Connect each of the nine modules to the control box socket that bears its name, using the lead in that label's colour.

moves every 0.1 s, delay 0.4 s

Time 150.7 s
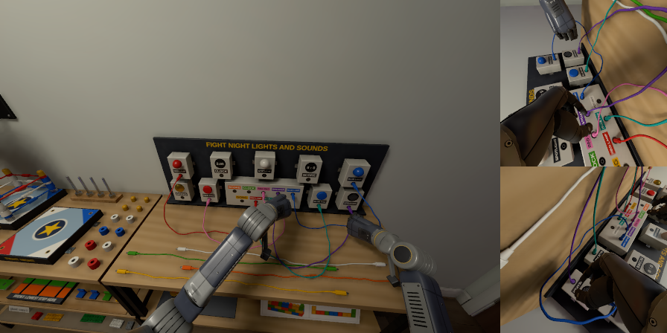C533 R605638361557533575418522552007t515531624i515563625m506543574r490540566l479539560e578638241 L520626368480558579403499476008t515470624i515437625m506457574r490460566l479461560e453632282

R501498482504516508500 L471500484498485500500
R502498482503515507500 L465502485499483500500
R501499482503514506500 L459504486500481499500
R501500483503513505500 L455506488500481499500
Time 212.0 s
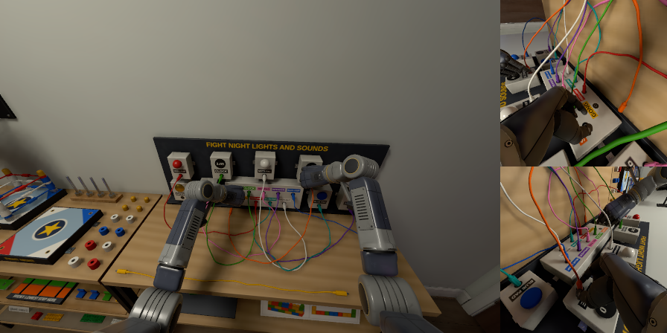C533 R558610389521561577404526506005t513532624i516560625m507545563r489543556l478542551e572614289 L482632391490558581404474507010t514471624i516436626m507456574r490459565l478460559e446628288

R500504485518496499500t501500500m500498505
R500503485519496499500m500499504r500500502
R501502489514498499500r500500502l500500501
Rm499500502
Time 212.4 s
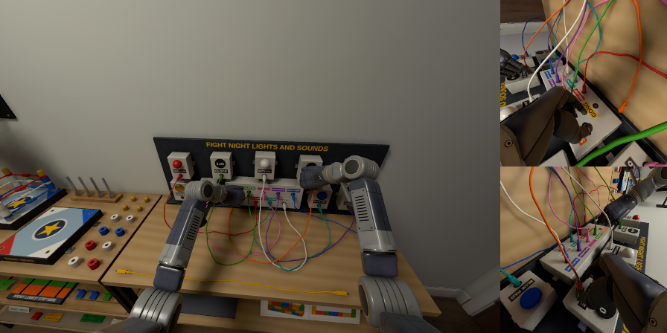C533 R559611387520556581404526506007t514531624i515562625m507544567r490542560l478541555e572620284 L483632391490558581404474507009t515470624i515436626m507456574r490460566l478461559e446628288

R499500499m499501502l501500501
Rr500499501
Rl501499501 Lt500499500
Rm500501501
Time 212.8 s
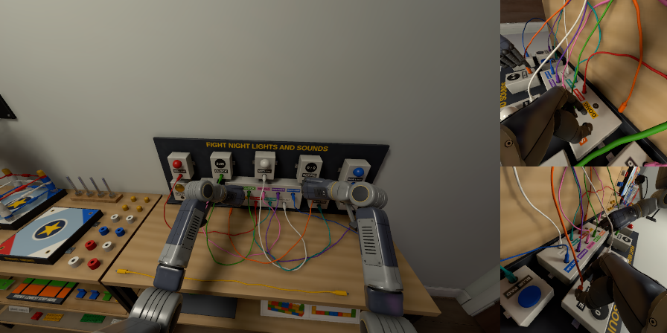C533 R558611383517536592404525508007t514531624i515562625m507542572r490541564l478540558e570628276 L482632391490558581404474507009t515470624i515436626m507456574r490460566l478461559e446628289

hold
L499500498
L499500497t500502500i500498500
hold
L500497498t500501500i499500500
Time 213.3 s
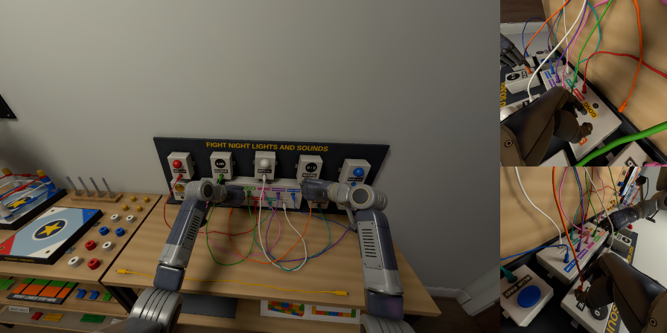C533 R558611383517536592404525508007t514531624i515562625m506544574r490540566l479539559e570628275 L482632391490558581404474507008t515469624i515436626m507456574r490460566l478461559e446628289

L502490498i500501500
L503484498500501500500
L503482497500502500500t500494499i501506498m500500499
L502484497t500500501i500502499m499500500
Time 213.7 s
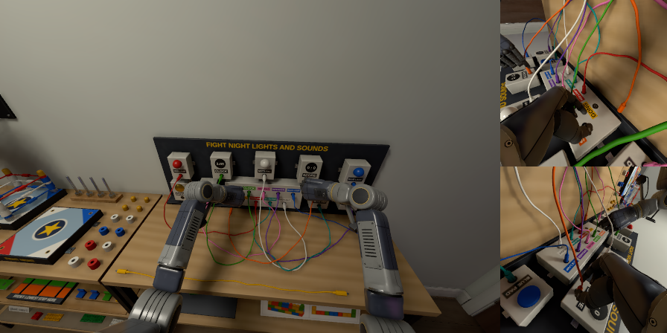C533 R558611383517536592404526508007t514531624i515562625m506544574r490540566l479539559e570628275 L482632390490558581404474507011t515471624i515434626m507456574r490460566l478461559e446628288

L501491498t501495499i501506499m500500499r500500499l501500499
Lt501490497i501510497m500500497r500500497l501500497
L500499499t500501500i499497501m500501500r500500499l501500500
L500499499501500500500m500500502r500500502
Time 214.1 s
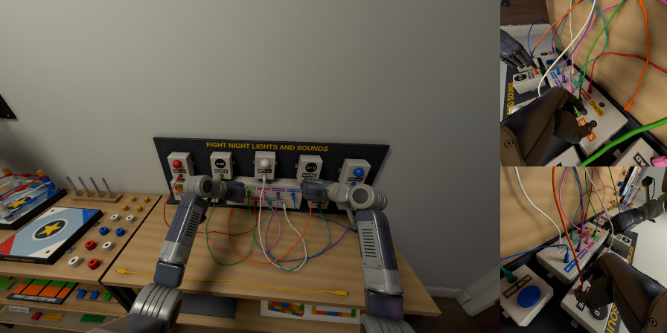C533 R558611383517536592404525508007t514531624i515562625m506544574r490540566l479539559e570628275 L484626390491558581404474508006t515468624i516438625m507456574r490460566l478461559e446626290

Lr500500502l500500502
hold
R501499498501500499500
R503498497503499499500t501505499i501496499m500500499r500500499l500500499
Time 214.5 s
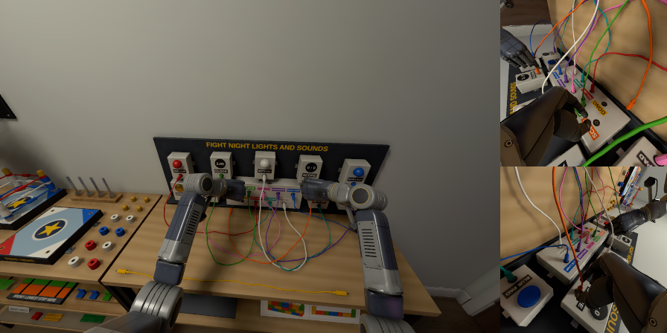C533 R558611383517536592404526508007t514531624i515562625m506544574r490540566l479539559e570628275 L484624390491558581404474508004t515467624i515439625m506457573r490460565l479461559e446626291

R504498497504499500500t500501500i500499500m500500501r501500500l500500501
Rt501503499i501497499m500500499l500500499
Rt500498501i499502501m500499500l501500500
Rt500501500i499500500m500499500r499500500
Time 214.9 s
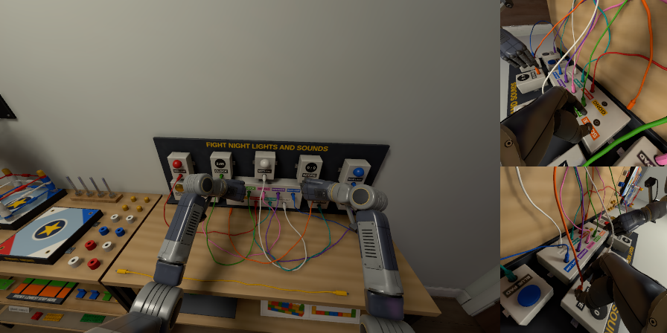C533 R559611383517534593404526508006t515532624i515562625m506544574r490540566l479539559e570629274 L484624390491557581404474508008t515469624i515437626m506456574r490460566l479461559e446626291

Rt500505499i500496499m500500498r499501498l500501499
Rt501507498i501493498m500500497r500500497l500500497
Rt500503501i500500501m500500501r500500501l500500501
Ri500504501
Rt499500501i499504501
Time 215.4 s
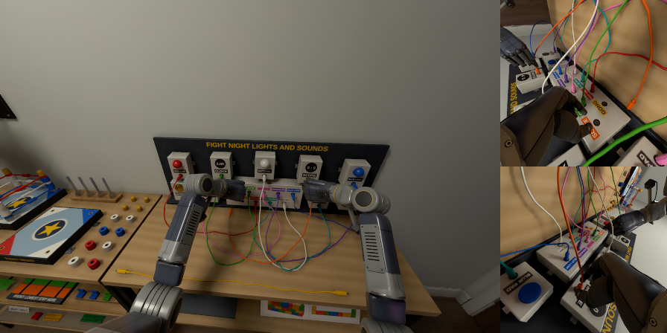C533 R560611382516532593404526508002t515534624i516560625m506543573r490540565l479539559e570629274 L484624390491557581404474508008t515469624i515437626m506456574r490460566l479461560e446626291

Rt500504500
Rt500505500
Rt500505500
Rt500503499i501494499r500500499
Rt501506497i502490497m500500497r500500497l500500497
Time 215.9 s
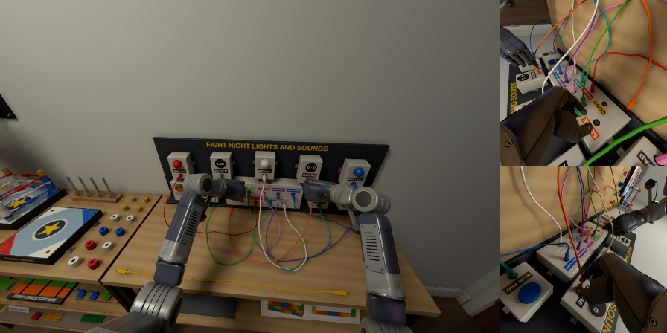C533 R560611383516532593404526508000t515537625i516561625m506543574r490540566l479539560e570629274 L484624390491557581404474508008t515469624i515437626m506456574r490460566l479461560e446626291

Ri501491498
Rm500500497r500500497l501500497
Ri501493498m500500497r500500497l501501498
Rm500500497r500500497l501501498
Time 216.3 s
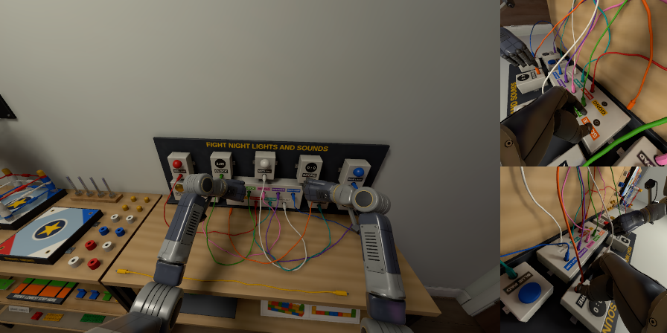C533 R560611382516532593404526508000t515542624i515561626m506543574r490540566l479539560e570629274 L484624390491557581404474508008t515469624i515437626m506456574r490460566l479461560e446626291

Rm500500497r500500497l500500498
Rm500500497r500501497l500500498
Rm500500497l500501498
hold
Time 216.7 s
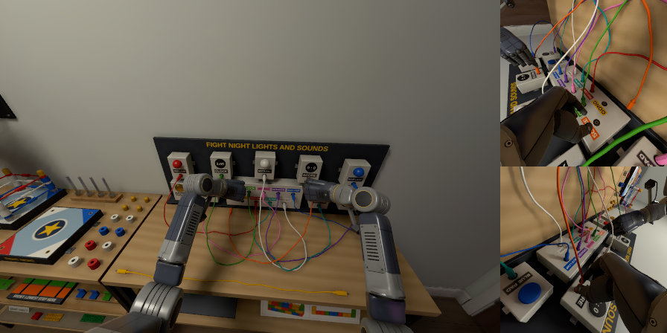C533 R560611383516532593404526508000t515541624i516558625m506543570r490540562l479540556e570629273 L484624390491557581404474508008t515469624i515437626m506456574r490460566l479461560e446626291

Rm500501498r500501499l500501499
R500500498
hold
R500499498r499501499
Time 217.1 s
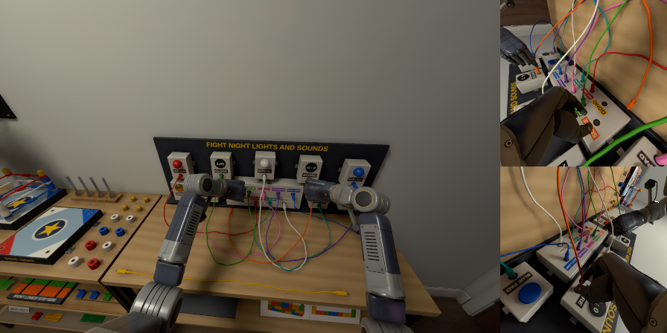C533 R560611383516532593404526508000t516541624i516558625m507544566r490541558l479541553e570629274 L484624389491557581404474508008t515469624i515437626m506456574r490460566l479461559e446626291

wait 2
R499499501
R499500503
R500500504501501499500
R501499506
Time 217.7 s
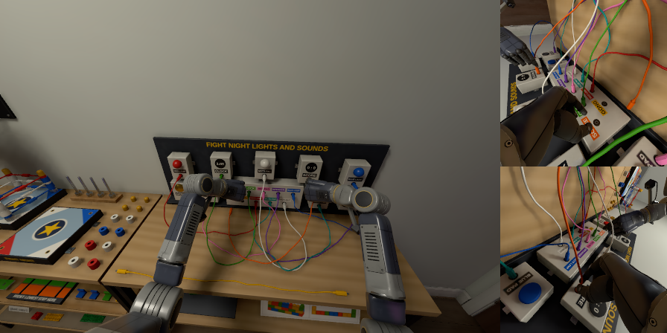C533 R560611382516532593404526508000t516541624i516558625m507545565r490542557l478541552e570629273 L484624389491557581404474508008t515469624i515437626m506456574r490460566l479461559e446626291

R502499509
R504499512501501500500
hold
hold
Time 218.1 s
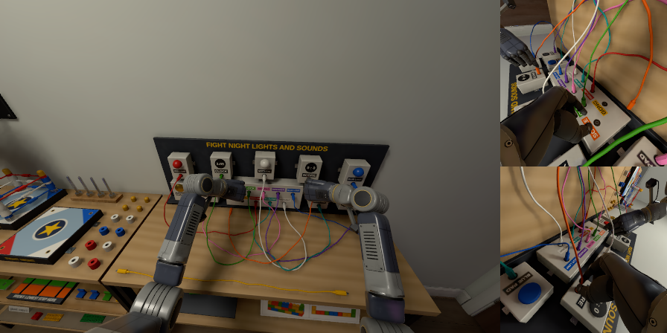C533 R559611384517532593404526509000t516542624i516558625m507545565r490542557l478541552e570629275 L484624390491557582404474508008t515469624i515437626m506456574r490460566l479461560e446626291

R502498503
R501497499500500500500
hold
R500497500
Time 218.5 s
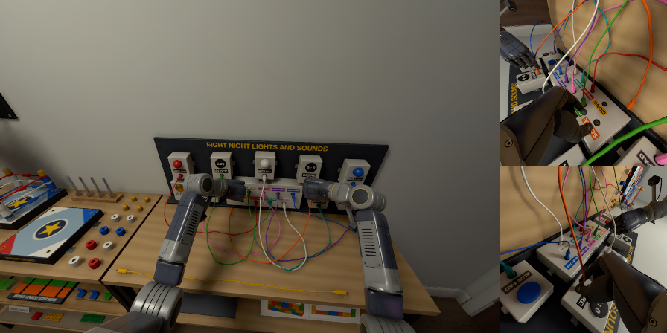C533 R560611386517532593404526509000t517542624i516558625m507545565r490542557l478541552e571628276 L484624390491557582404474508008t515469624i515437626m506456574r490460566l479461560e447626292

hold
hold
R500498498
R499497495
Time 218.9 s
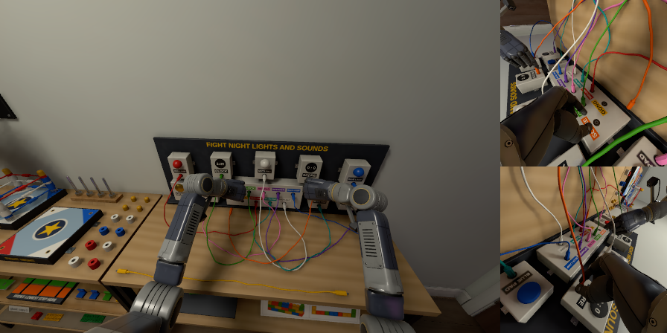C533 R559611385517533593404526508000t516541624i516558625m507545565r490542557l478541552e570628275 L484624390491557581404474508008t515469624i515437626m506456574r490460566l479461560e446626291

Rt499502499i500496499m500500502r500500502l501499501
R499498496500499500500t499495500i500501500m500498504r501497504l500500502
Rt499490500i499504500m500499508r500499504l500499504
Rt499490500i499505500r500499503
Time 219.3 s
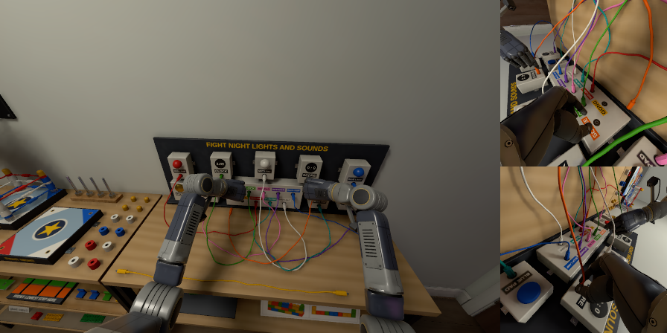C533 R559611384517532593404526508000t516541624i516558625m507545565r490542557l478541552e570629274 L484624390491557581404474508008t515469624i515437626m506456574r490460566l479461560e446626291

Rm500501504r500500502
R499499499t500498501i500501500m500500502r500500502l500500502 L500499498
R496492492500501501500r500500502 L501492491
R494485482499502501500r500500502l500500502 L502485482500499499500
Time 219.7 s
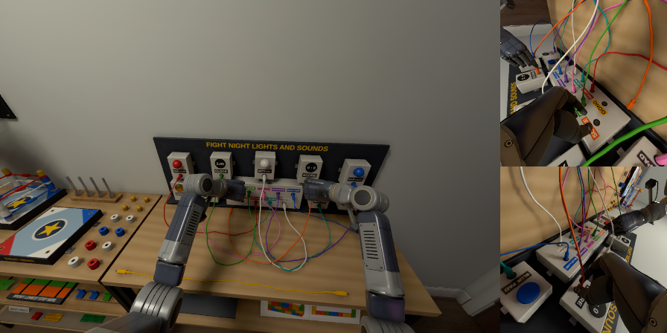C533 R559610383516532593404526508002t515535624i516561625m507543571r490541561l478540555e570629274 L484624389491557581404474508008t515469624i515437626m506456574r490460566l479461560e446626291

R497486469497504503500r500500502 L498486469499496497500
R501491459495506506500r500500502 L492490460499494495500
R505495456493508509500l501499501 L487494458499492493500
R509497458492510510500 L484496460499491492500
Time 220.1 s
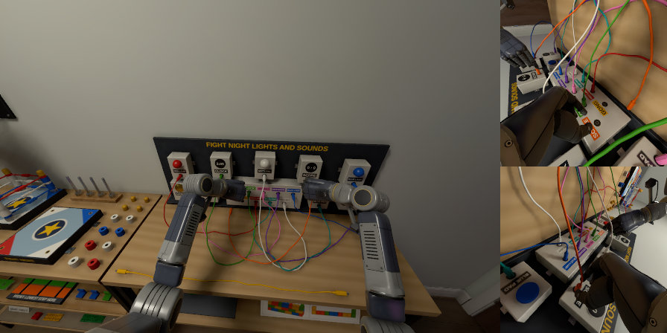C533 R558608381517532593404526509008t515530625i515563625m507543574r490540564l478540558e570629273 L484622387491557581404474508008t515469624i515437626m506456574r490460566l479461560e446627289

R510498460491511510500 L484497462498491492500
R508499461491511510500 L485497463498491493500
R509498461491511510500 L485497463499490493500
R509498462491510510500 L486497463499490492500
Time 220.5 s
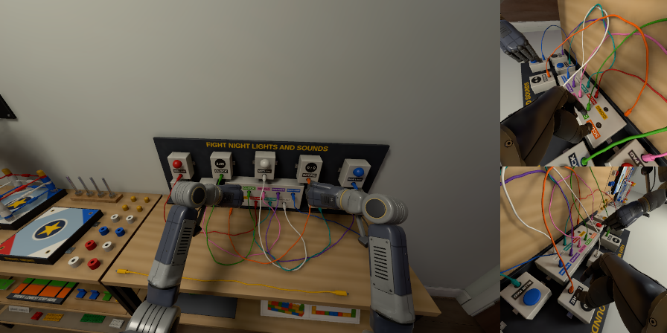C533 R559605366521540589403518515007t515531625i515563625m507543574r490540566l478540559e569633268 L481619373489559580402481501008t515469624i515437626m506456574r490460566l479461560e446632282

R507498466492509509500 L488497468498492493500
R505499473494507507500 L490498475499494495500
R503499486496504504500 L494499486499496497500
hold
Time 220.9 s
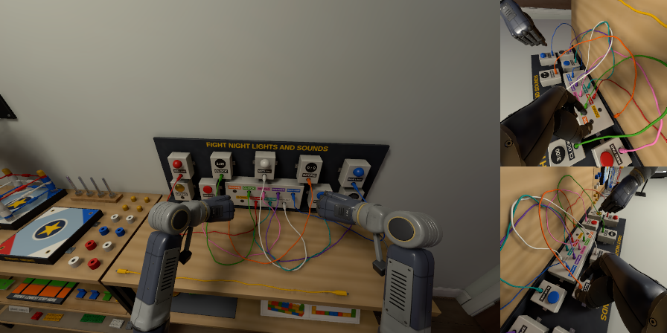C533 R563605349528555579405507529007t515531625i515563625m507543574r490540566l479539559e568636262 L474617357485562577401492487008t515469624i515437626m506456574r490460566l479461560e446639268

R500500499
hold
L500500500
L501503503500501500500
